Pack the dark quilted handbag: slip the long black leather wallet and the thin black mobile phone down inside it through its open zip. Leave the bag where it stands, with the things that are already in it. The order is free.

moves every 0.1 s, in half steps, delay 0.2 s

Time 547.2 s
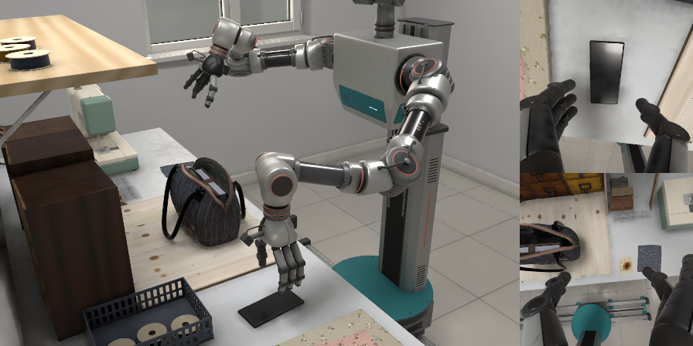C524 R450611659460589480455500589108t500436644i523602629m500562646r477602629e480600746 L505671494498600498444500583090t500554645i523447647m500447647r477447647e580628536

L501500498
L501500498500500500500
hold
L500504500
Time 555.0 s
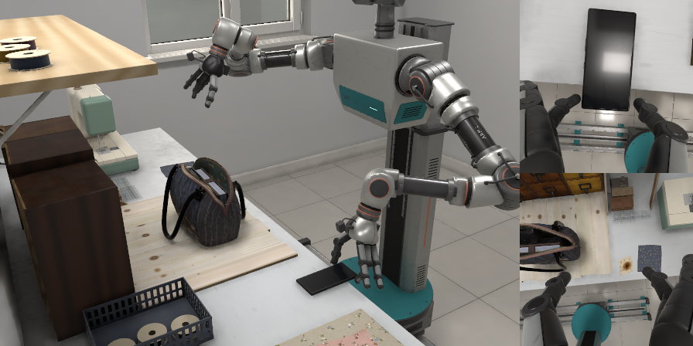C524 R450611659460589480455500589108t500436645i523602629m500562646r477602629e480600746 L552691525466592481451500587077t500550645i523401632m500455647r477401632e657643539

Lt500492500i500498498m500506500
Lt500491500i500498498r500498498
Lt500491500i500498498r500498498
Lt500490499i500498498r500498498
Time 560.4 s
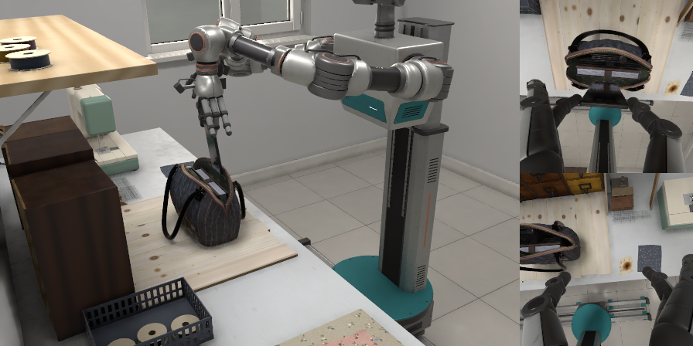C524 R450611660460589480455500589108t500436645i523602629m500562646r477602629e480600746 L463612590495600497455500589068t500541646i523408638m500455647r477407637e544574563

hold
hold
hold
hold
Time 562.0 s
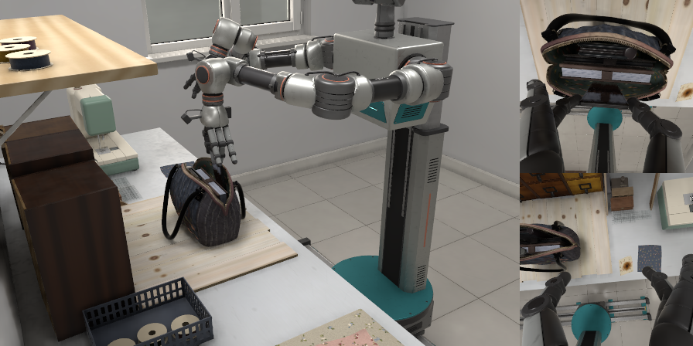C524 R450611659460589480455500589108t500436645i523602629m500562646r477602629e480600746 L464636592496600497455500590068t500541646i523408638m500455647r477407637e545586559

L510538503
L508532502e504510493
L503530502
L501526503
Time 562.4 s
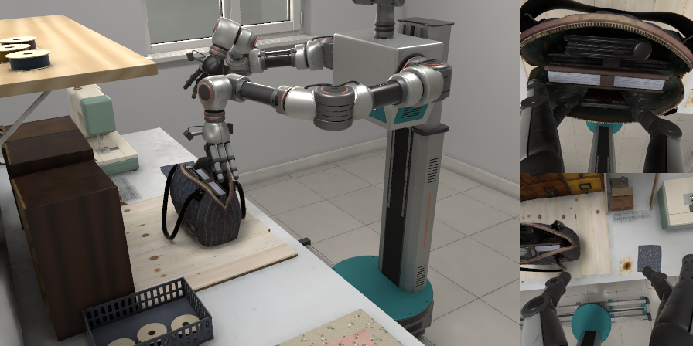C524 R450611659460589480455500589108t500436645i523602629m500562646r477602629e480600746 L465647592496600497455500589068t500541646i523408638m500455647r477407637e546593558

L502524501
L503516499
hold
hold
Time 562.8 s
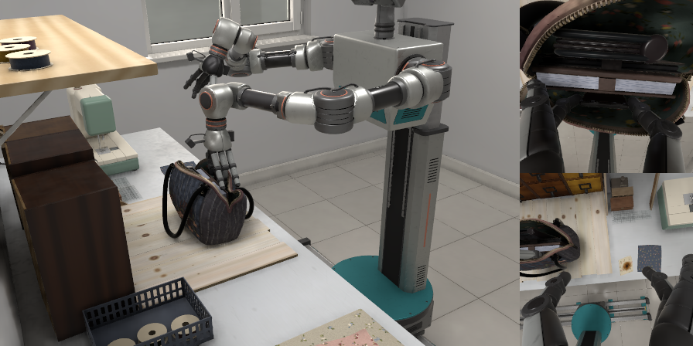C524 R450611660460589480455500589108t500436645i523602629m500562646r477602629e480601746 L466653593496600497456501590068t500541646i523408638m500455647r477406636e546595558

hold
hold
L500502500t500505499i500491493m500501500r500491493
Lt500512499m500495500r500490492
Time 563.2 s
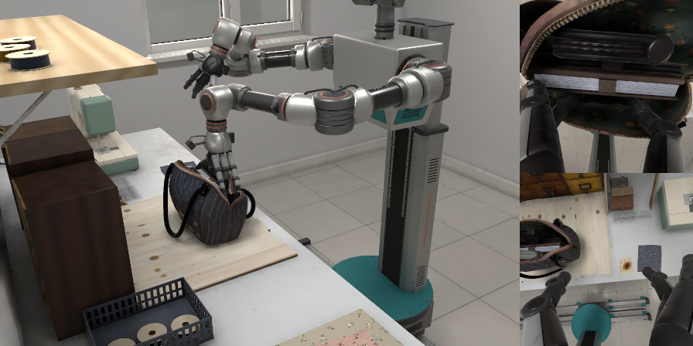C524 R450611660460589480455500589108t500436645i523602629m500562646r477602629e480601746 L466653593496600497455501590068t500541646i523408638m500455647r477406637e546595558

Lt500513499m500495500r500490491
Lt500512499m500494500r500492493
Lt500509499i500497497r500493493
hold
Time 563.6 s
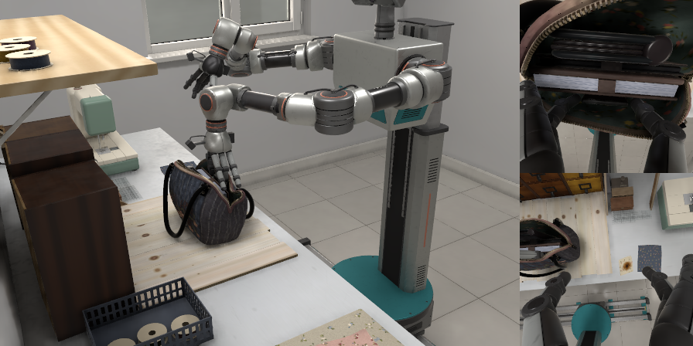C524 R450611660460589480455500589108t500436644i523602629m500562646r477602629e480601746 L466653593496600497455501590078t500548645i523400632m500452647r477400631e546595558

Lt500503499r500496495
Lt500501500i500497497
Lt500495500i500498498m500502500r500500501
Lt500490501i500499499m500509500r500501502
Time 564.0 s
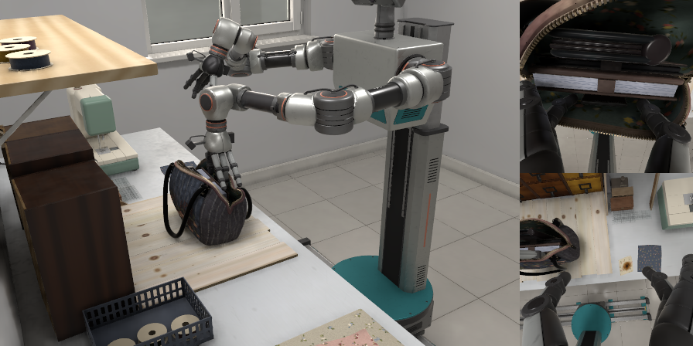C524 R450611660460589480455500589108t500436645i523602629m500562646r477602629e480601746 L466653593496600497455501589089t500556644i523400632m500449647r477396627e546595558

L501500498t500486501i500503502m500514500r500504504
L501488498i500505504m500514500r500506505
L499470497t500492500i500506505m500508500r500506505
L494452494i500505503m500503500r500506505
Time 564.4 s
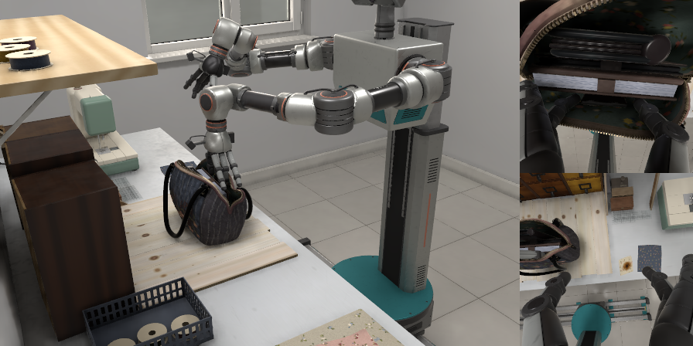C524 R450611660460589480455500589108t500436645i523602629m500562646r477602629e480601746 L466653593496600497455501589076t500549645i523402633m500455647r477397629e546595558

L488442493t500500499i500499499m500495500r500506505
L483434493500502504500t500497500i500495496m500498500r500505504
L483428493497502510500t500501500i500490492m500498500r500493494
L490422494492500518500t500505500i500490492m500494500e509454489
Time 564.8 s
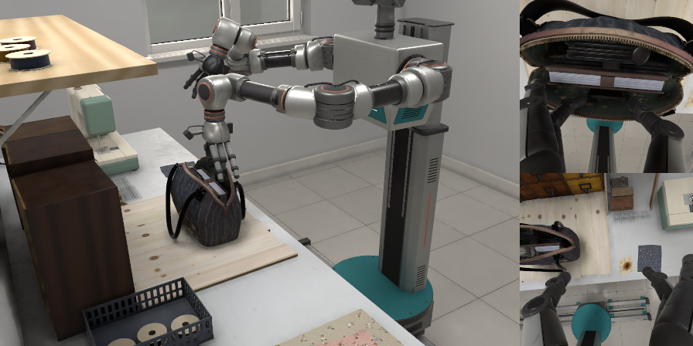C524 R450611659460589480455500589108t500436645i523602629m500562646r477602629e480601746 L464644592496600497455501589063t500542645i523410639m500462647r477404635e545591558

L497418498488500525500t500509500m500491500
L502424501487500527500m500492500
L502432501488500525500
L500448500491500520500
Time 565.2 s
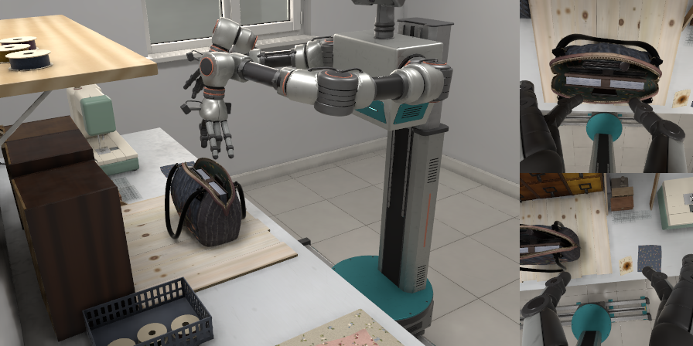C524 R450611659460589480455500589108t500436645i523602629m500562646r477602629e480600746 L462627591483598491456500590072t500545645i523399630m500456647r477399630e547581556

L498462499494500515500
L498480499495500509500
hold
L500500500
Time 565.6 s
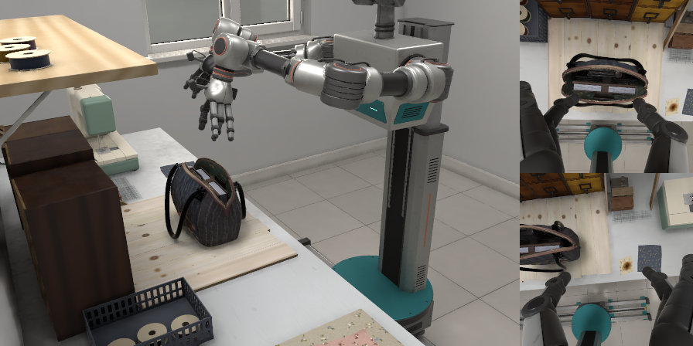C524 R450611659460589480455500589108t500436645i523602629m500562646r477602629e480601746 L462614590468593484456500590081t500550645i523398629m500451647r477398629e551577553

hold
hold
hold
hold
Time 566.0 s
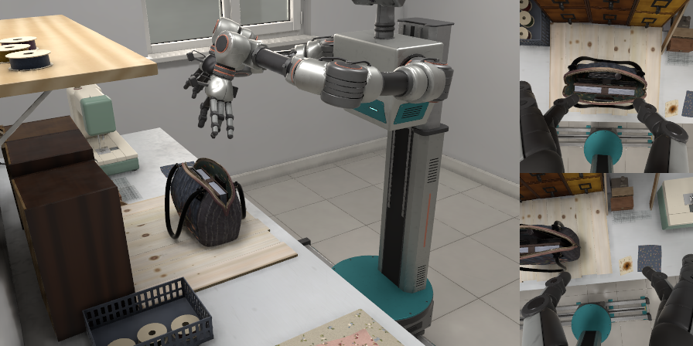C524 R450611659460589480455500589108t500436645i523602629m500562646r477602629e480601746 L461614590466593483456500590081t500550645i523398629m500451647r477398629e551576553

hold
hold
hold
hold
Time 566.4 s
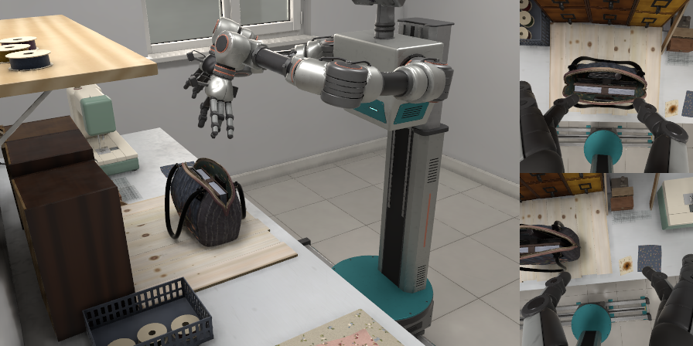C524 R450611659460589480455500589108t500436645i523602629m500562646r477602629e480601746 L461614590466593483456500590081t500550645i523398629m500451647r477398629e551576553

done
